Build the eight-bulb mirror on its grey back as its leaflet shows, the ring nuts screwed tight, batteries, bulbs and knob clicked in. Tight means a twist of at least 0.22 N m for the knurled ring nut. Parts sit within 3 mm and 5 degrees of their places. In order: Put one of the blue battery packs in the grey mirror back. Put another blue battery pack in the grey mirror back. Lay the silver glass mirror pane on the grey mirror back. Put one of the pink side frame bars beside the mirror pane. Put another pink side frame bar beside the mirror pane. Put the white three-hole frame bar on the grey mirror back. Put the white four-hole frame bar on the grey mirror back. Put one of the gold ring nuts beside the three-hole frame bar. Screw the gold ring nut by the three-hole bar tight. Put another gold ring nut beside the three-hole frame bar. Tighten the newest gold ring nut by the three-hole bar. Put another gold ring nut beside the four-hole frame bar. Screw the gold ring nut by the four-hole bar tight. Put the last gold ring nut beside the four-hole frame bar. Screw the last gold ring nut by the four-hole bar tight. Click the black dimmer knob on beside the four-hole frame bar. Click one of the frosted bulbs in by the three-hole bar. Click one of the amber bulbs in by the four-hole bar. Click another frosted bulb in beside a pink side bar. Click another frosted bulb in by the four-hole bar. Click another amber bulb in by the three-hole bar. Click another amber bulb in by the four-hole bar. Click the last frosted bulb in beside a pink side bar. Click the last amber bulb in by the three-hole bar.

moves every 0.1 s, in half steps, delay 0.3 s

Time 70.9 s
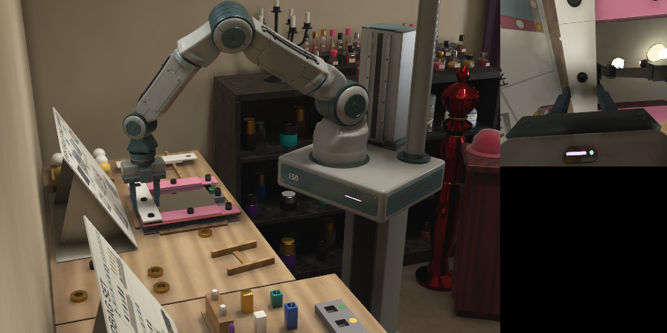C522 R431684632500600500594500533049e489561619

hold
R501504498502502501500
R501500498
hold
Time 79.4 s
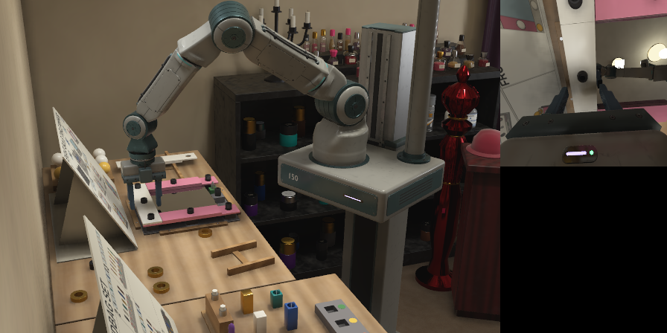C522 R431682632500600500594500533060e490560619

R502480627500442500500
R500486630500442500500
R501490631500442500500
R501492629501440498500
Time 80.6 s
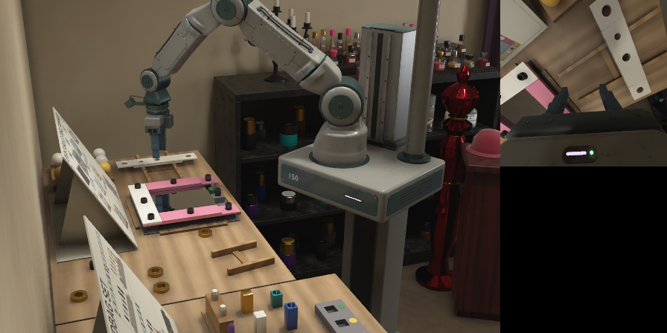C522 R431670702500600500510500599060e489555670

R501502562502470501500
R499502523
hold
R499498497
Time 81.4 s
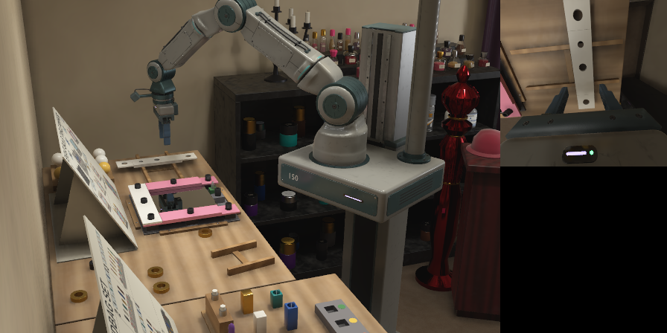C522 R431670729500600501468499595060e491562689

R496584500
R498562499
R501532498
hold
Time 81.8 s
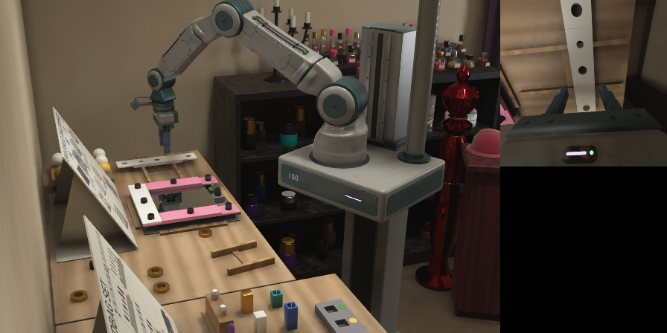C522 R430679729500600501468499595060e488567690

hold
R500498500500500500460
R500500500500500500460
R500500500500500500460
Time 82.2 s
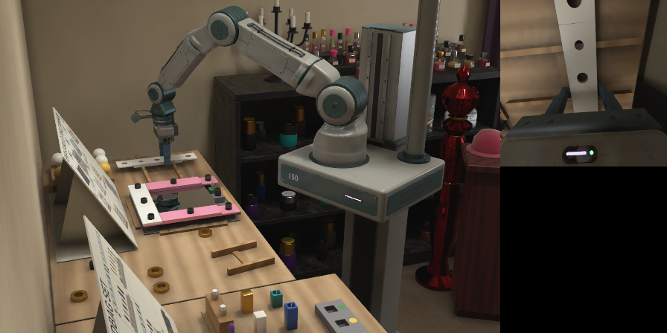C522 R430688729500600501468499595060e486572691

R502500501500500500490
R500500500500500500490
R500500500500500500490
hold
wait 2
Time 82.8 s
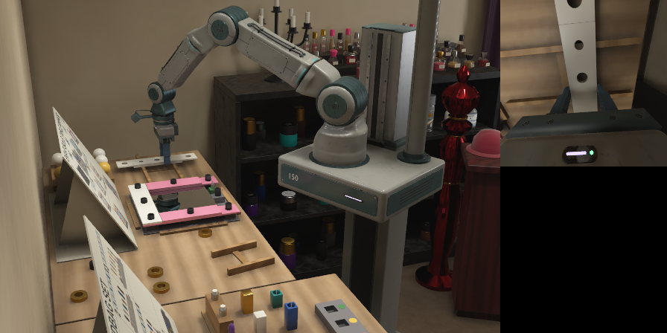C522 R430687729500600501468499595049e486572691

hold
R500488500
R503476495500504500500
R521458468500522500500
R542450434500544500500
R560452403500558500500
R571468386498564499500
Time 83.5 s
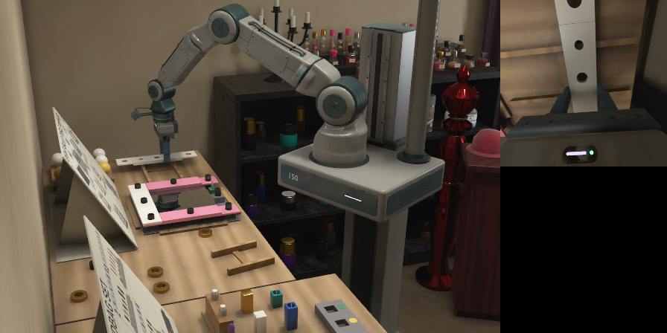C522 R431685728500600501470499595049e486570691

R575482379498566499500
R575488379498568499500
R576490378500568500500
R576494378500568500500
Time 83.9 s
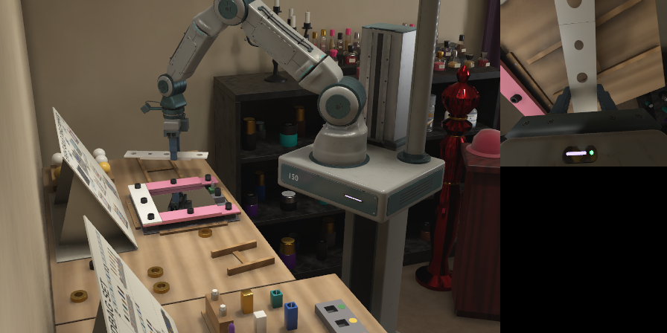C522 R443677709500600501510499599049e491555677

R576496378498566499500
R576498378498566499500
R575498379498566499500
R574500381500566500500
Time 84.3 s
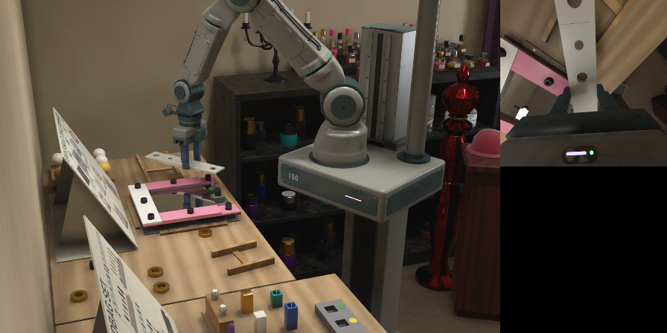C522 R458675684500600501555499584049e497544660

R565500395500558500500
R553502413500548500500
R535502442498532499500
R521502468498518499500
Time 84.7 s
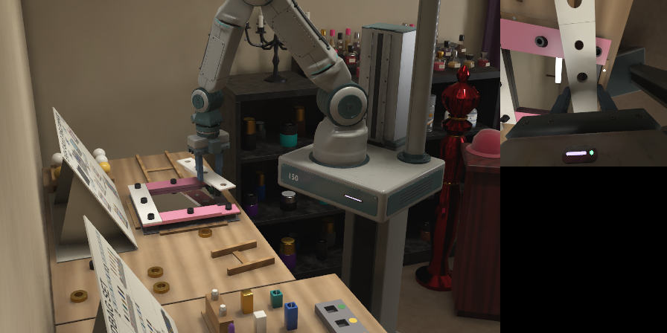C522 R474675660500600500586500551049e505538643

hold
R502498497500502500500
R500498500
hold
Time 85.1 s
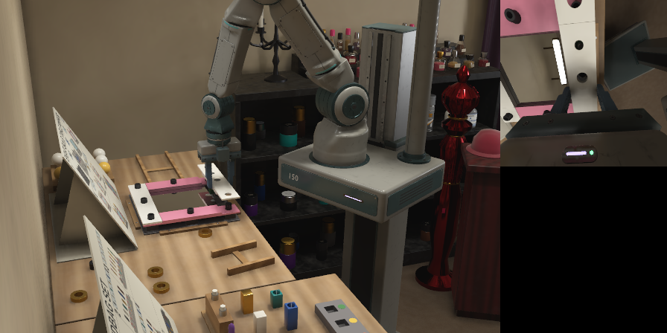C522 R480676650501600500595499532049e510536635

hold
R499510502
R499526502
R501534503
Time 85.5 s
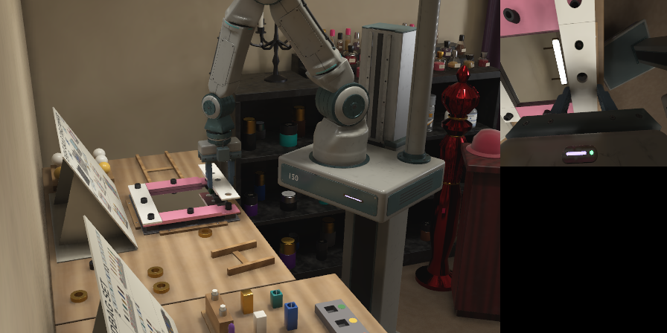C522 R480675649501600500595499532049e510536635

R499526502
R500518500
R500518500
R500520500
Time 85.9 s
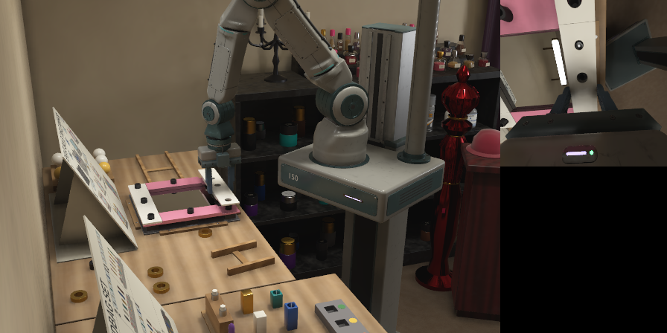C522 R480680650501600500595499532049e506538636

R500520500
R500512500
R500506500
hold
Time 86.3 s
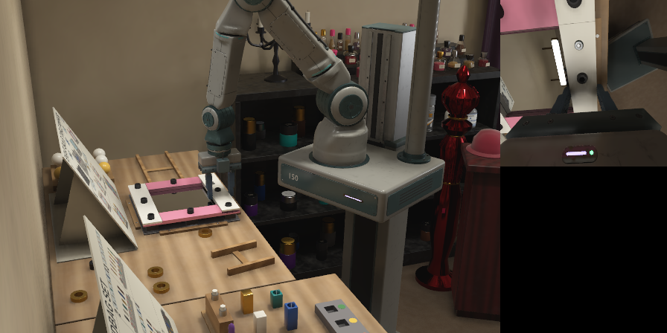C522 R480684650501600500595499532049e502541638

hold
R500502500500500500511
R500500500
R500498500
hold
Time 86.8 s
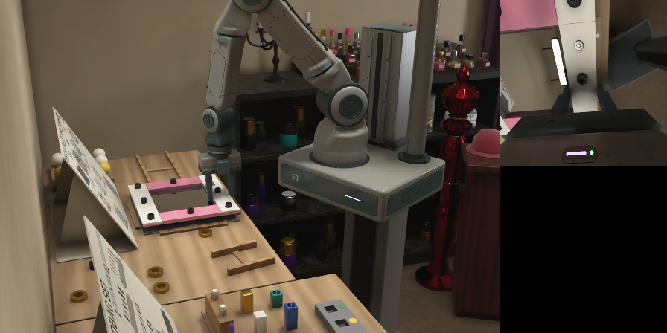C522 R480685650501600500595499532049e501542639

hold
R500498500
hold
hold
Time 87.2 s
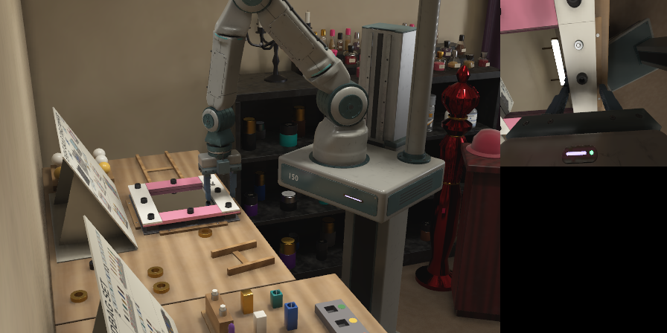C522 R480685650501600500595499532060e501542639

hold
R500500500500500500460
R500500500500500500460
R500500500500500500460
R500500500500500500490
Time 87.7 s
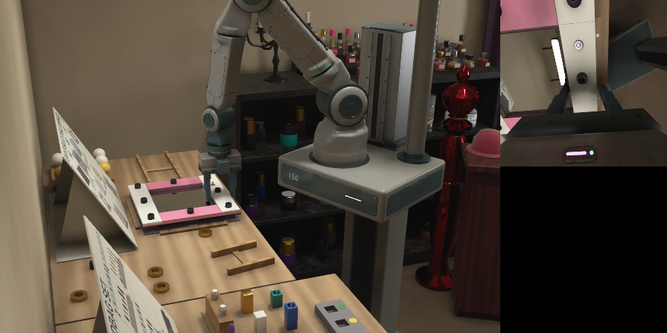C522 R480684650501600500595499532060e501541639

R500500500500498500490
R501498498500498500490
hold
R501500498
R500502500
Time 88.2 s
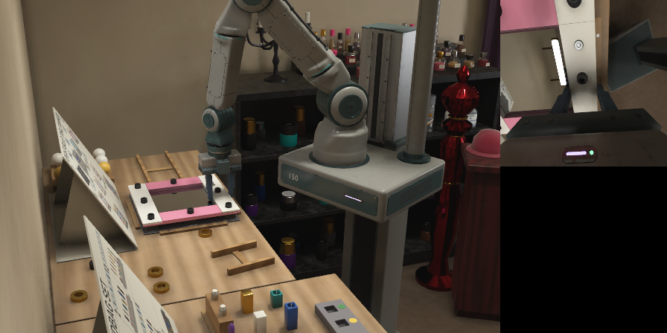C522 R480684650501600500594499533049e501541639

hold
R499504502
hold
R500504500
R500504500
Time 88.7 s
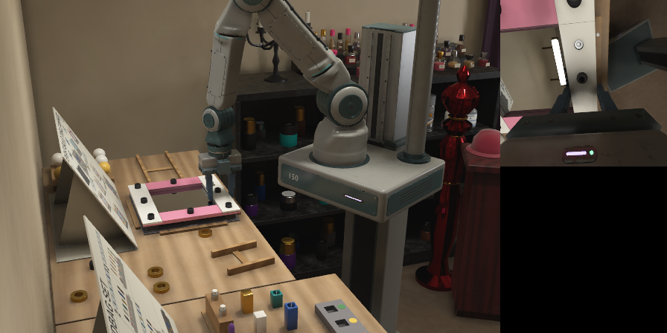C522 R480684649501600500594499533049e501541639

hold
hold
R500500500500500500511
hold
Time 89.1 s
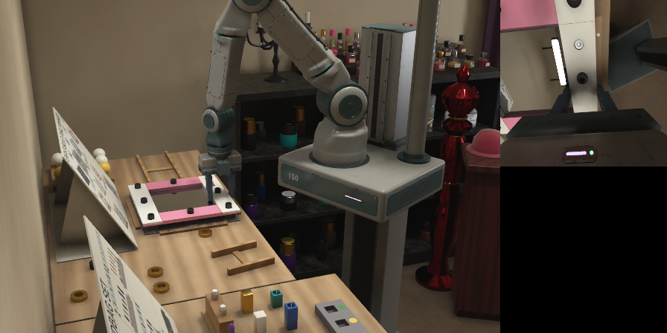C522 R480685649501600500594499533049e501542639

hold
hold
hold
hold
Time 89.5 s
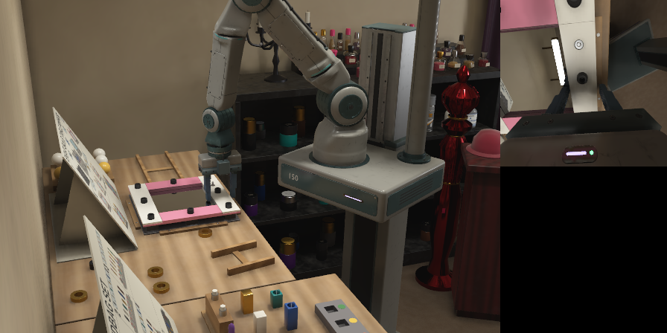C522 R480685650501600500594499533060e501542639

R500482500
R496464495500496500487
R481454467502482501500
R461458435505464503500
R442470406509452504500
R434482391508446505500
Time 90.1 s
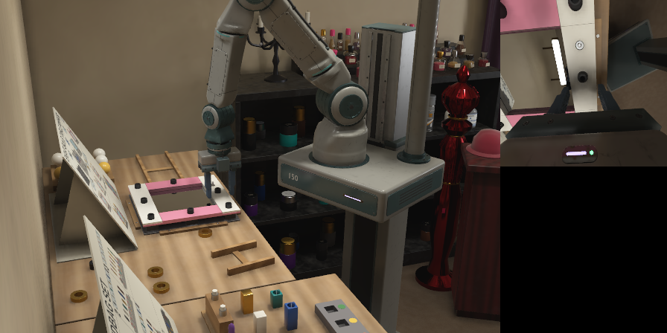C522 R480681649501600500594500534047e504539637

R429494385508444505500
R427498384507444507500
R428502383506444509500
R430502384505444508500
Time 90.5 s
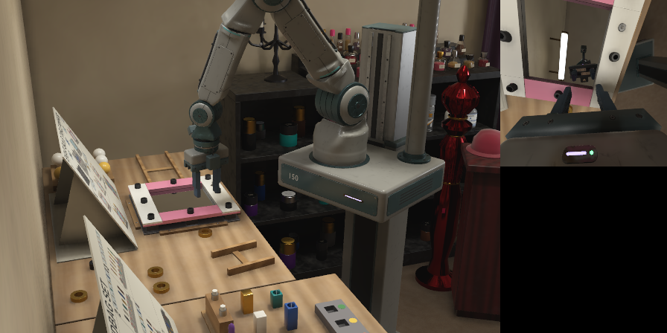C522 R470675633498600504580499560047e511539621

R430504384503444509500
R428506383503444509500
R429508381501444510500
R428508383501444510500
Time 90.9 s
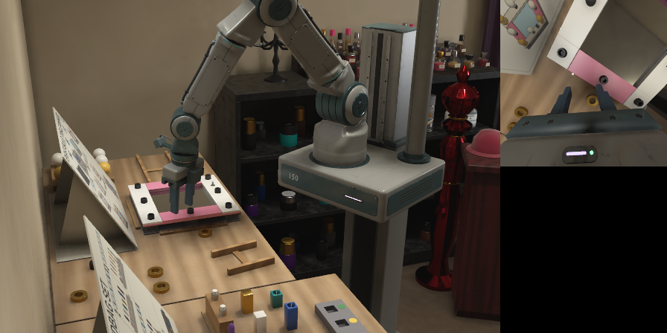C522 R456675610491599506551499586047e512545608

R428508383501444510500
R428508383501444510500
R431510382498444511500
R430510384496444509500
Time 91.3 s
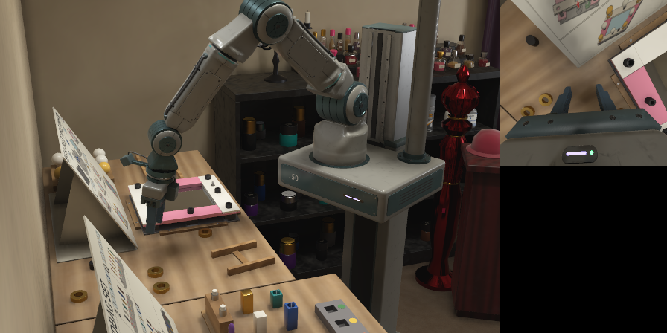C522 R441676586482598503514500599047e508554600

R429510381496444509500
R431510382495446508500
R435512390495450508500
R443510407495456508500
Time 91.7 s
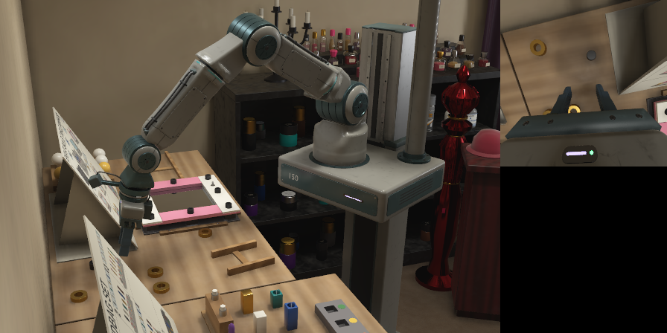C522 R427678562477597495475499597047e501566596

R466506442494472506500
R485502479496488502500
R497498501
hold
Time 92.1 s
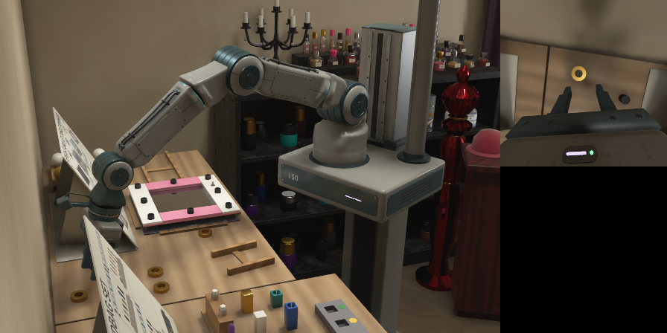C522 R414680540475595484443499582047e492583594

hold
R496520500
R491540496
R490552494
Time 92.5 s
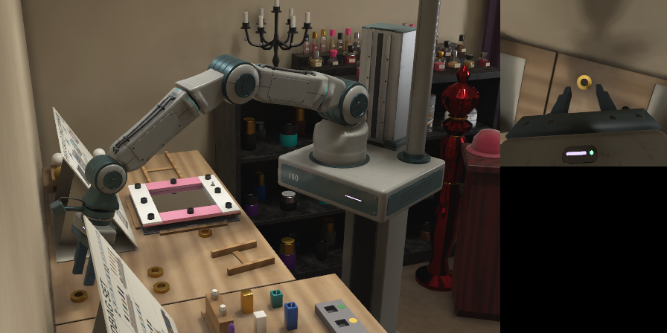C522 R412681537475595481439500579047e490586595

R490542494
R493524496
R497510498
hold
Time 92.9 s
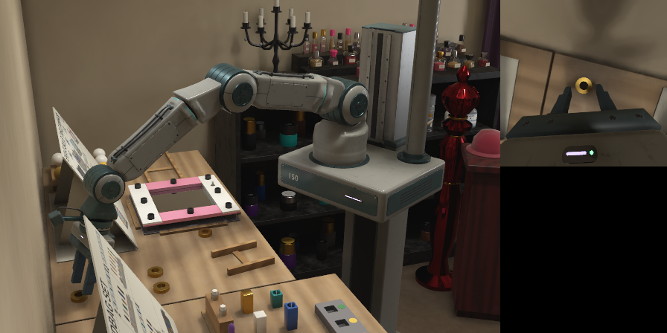C522 R411687536475595481439500579047e489592594

hold
R500500500500500500460
R500500500500500500460
R500500500500500500467
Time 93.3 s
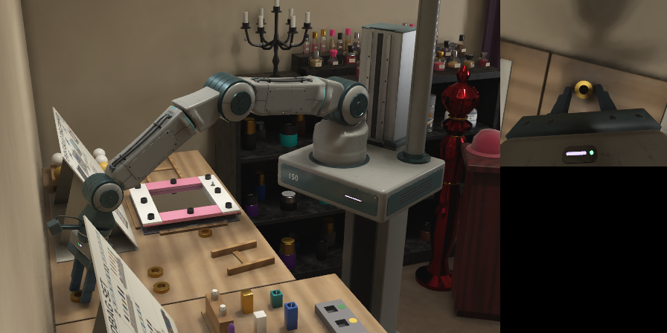C522 R410690535475595481439500579047e488596593

hold
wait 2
R500490500
R502472504500496500500
R516440520500468500500
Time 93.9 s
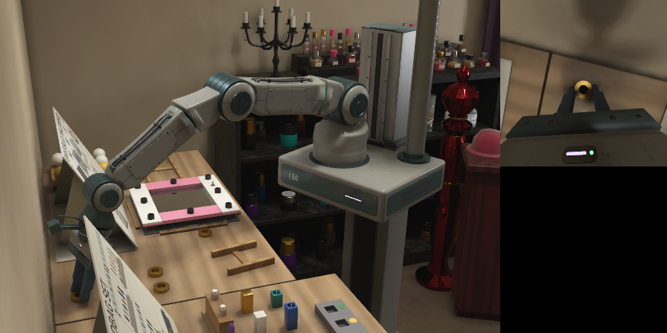C522 R410690535475595481439500579032e488596593

R533414540500436500500
R550414570500416500500
R563434590501410498500
R570456606499410497500
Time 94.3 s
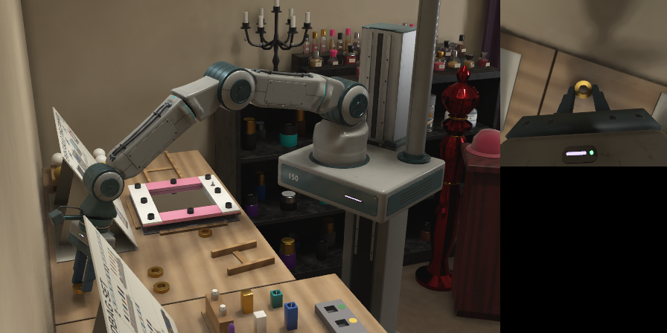C522 R412683537478595478428500570032e488590596

R566468616499408497500
R561478624499408497500
R556488628501408498500
R548494633500410500500
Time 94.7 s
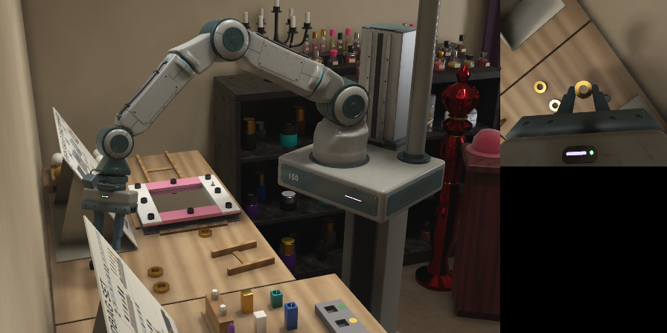C522 R424670556495595469401500516032e485568618

R540498637500410500500
R532506639499408497500
R526512638501410498500
R518520628501416498500
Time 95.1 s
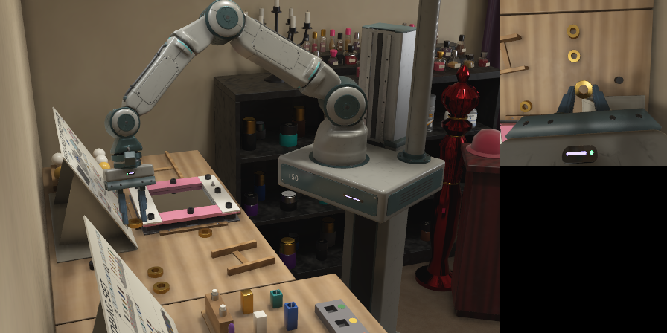C522 R435667581513595472411499455032e482562642

R510522611501428498500
R505518567501454498500
R502510527
hold
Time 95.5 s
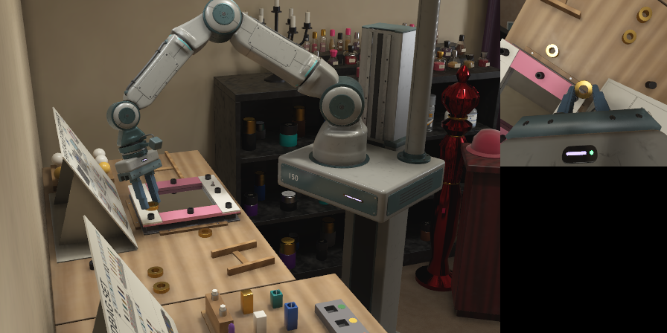C522 R439670608528595484453499412032e481563658

hold
hold
R486516503
R478530505
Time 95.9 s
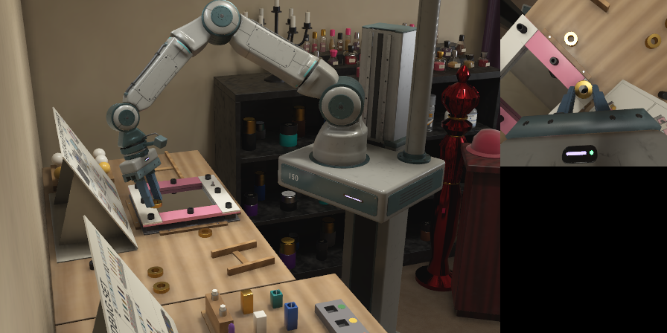C522 R440672613530595489465500406032e480565662

R481534504
R492522502
R500514500
R500514500
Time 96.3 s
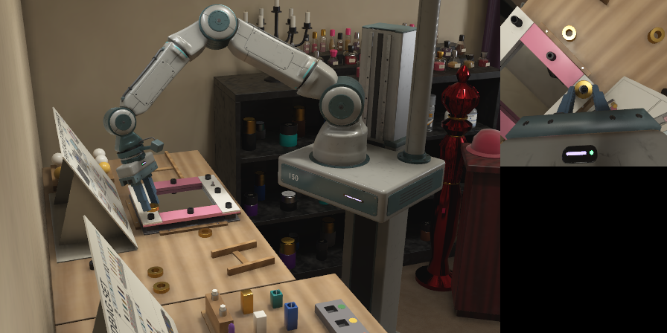C522 R437676614530595489465500406032e478568662

R500516500
R500514500
R500510500
R500504500
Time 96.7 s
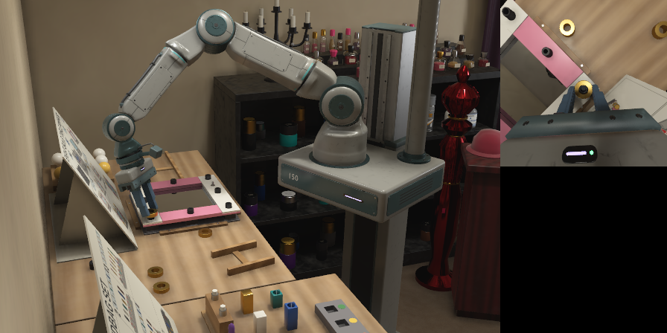C522 R436679614530595489465500406032e477571661

hold
hold
R500500500
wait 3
R500500500500500500514
hold
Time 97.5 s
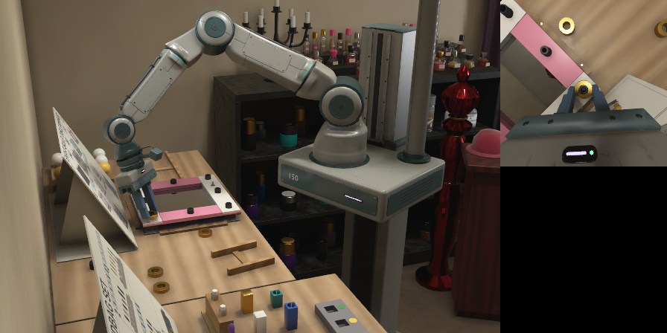C522 R437680614530595489465500406032e476572661

hold
hold
R500502500501496506500
R500504500507484523500
R498506499511476538500
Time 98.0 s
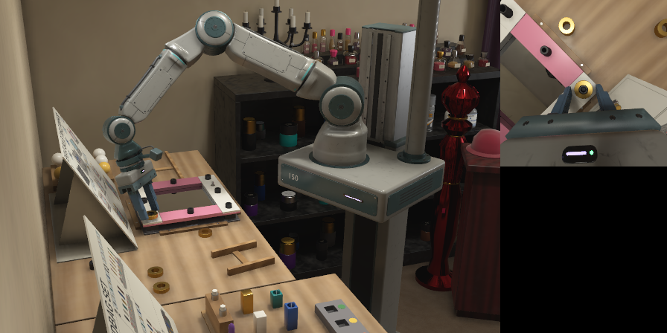C522 R436680614530595489465500406046e476572661

R499502497512472544500
R498502499508476539500
R498500499505486522500
hold
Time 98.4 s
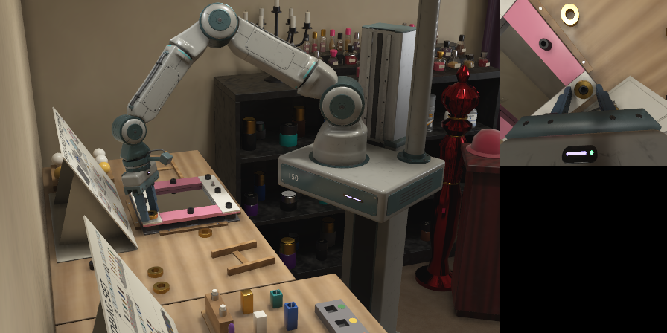C522 R436681614514599496476500403046e479566658

hold
R499500502500500500500
R500500500500504500484
R500500500500540500500
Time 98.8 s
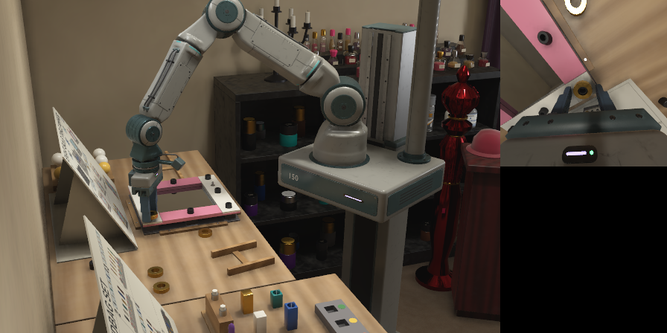C522 R436682614501600500484500401046e483560653

R501500498500588500500
R501500498500620500500
R499500497500628500500
R499500497502628501500
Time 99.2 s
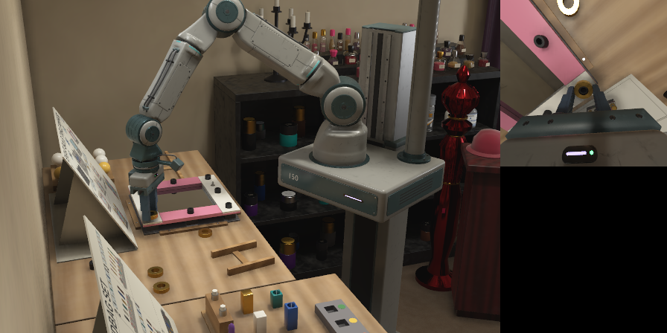C522 R436682614501600500467500406035e483559652

R498500496502628501500
R498500496502630501500
R495500497499630502500
R495500497499630502500
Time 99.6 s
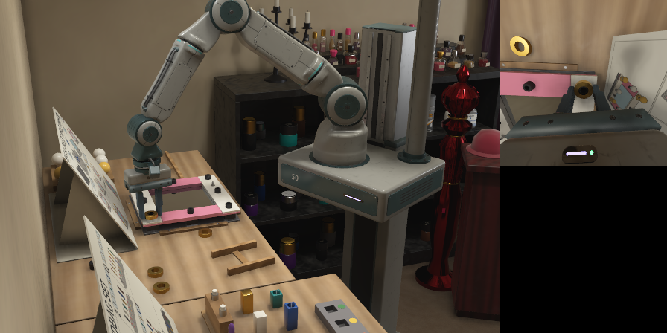C522 R437682615501600500406501465034e486557643

R493500496502630501500
R493498496502630501500
R493498496501628503500
R492498497501628503500
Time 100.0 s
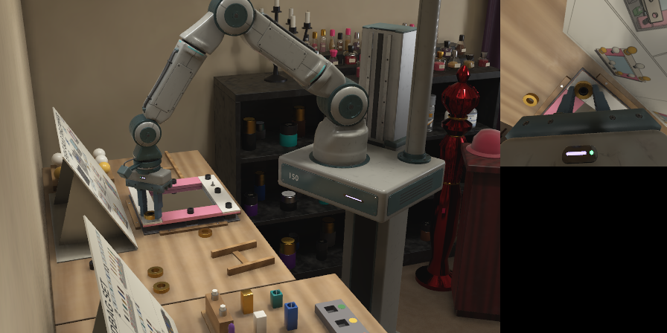C522 R437682615501600500415501552033e488555634

R494498498501630503500
R494498498501630503500
R494498498501630503500
R494498498501630503500
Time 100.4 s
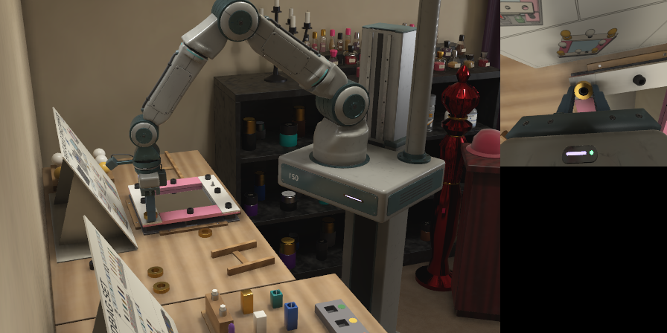C522 R437682614502600500487500599033e491556624

R494498498501630503500
R494498498502628501500
R496498500502628501500
R496498500502630501500
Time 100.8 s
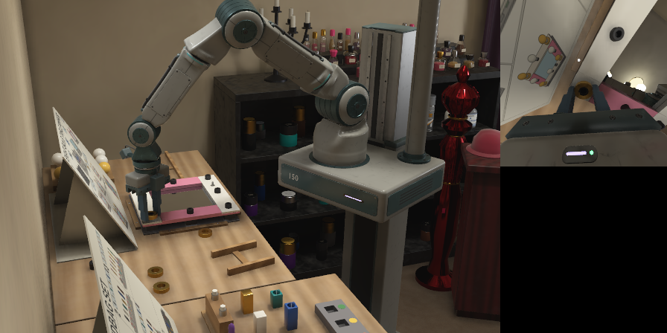C522 R437682614501600500570499572033e494558615

R496498500502630501500
R497498501502630501500
R497498501502622501500
R497498501502548501500
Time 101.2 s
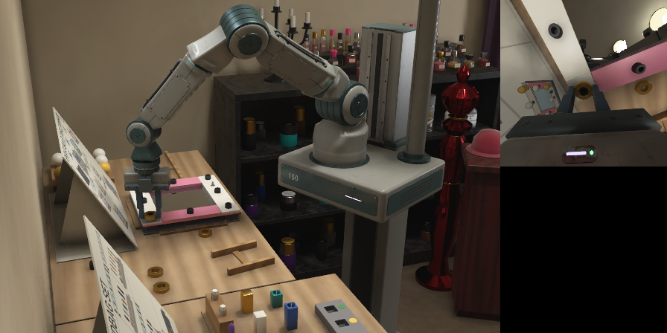C522 R437682614501600499599498490033e497561605

R497498501502454501512
R497498501499390502500
R499498502500370500500
R502498501500368500500
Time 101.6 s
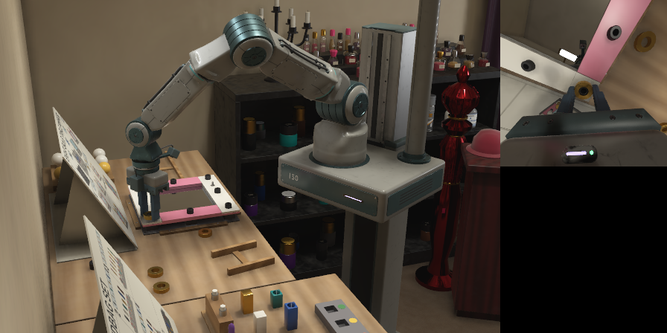C522 R436682614501600500580499439034e499566598

R501498498500370500500
R502498501500372500500
R500498500500372500500
R500500500500372500500
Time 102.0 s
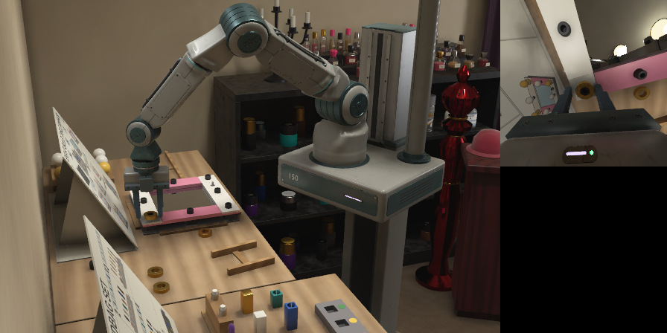C522 R436682614501600500597499523045e497561606

R500500500500372500500
R502500501501372498500
R502500501501372498500
R500500500498372499500
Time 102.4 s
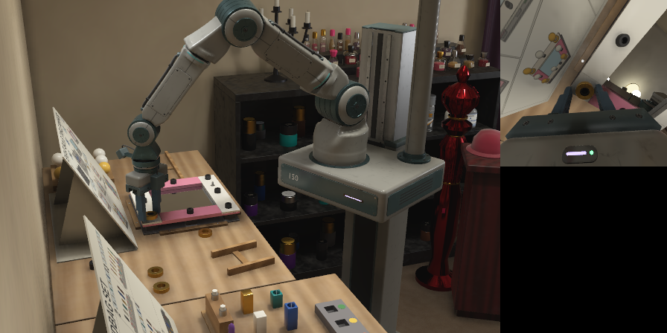C522 R436681614500600500543500590045e494557616

R499500502498372499500
R499500502500372500500
R500500500500370500500
R501500498500370500500e489502540
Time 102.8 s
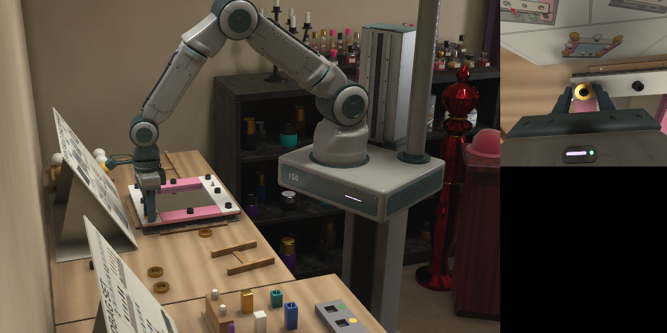C522 R436681614500600500456500590045e491556625

R502500501500372500500
R503500499500372500500
R502500501500372500500
R500502500498372499500
